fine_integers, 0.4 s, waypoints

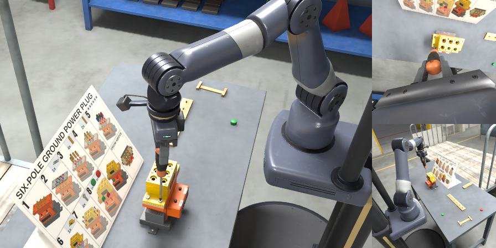R 405 397 1125, 0 1 -100, 43 -90 -1, 31. Base. Camera 187 1100 1893, 17 -72 -68, -96 -27 4
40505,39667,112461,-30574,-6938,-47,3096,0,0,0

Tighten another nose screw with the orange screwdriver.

40637,40037,111794,-30391,8141,27,2126,-13,-6,0
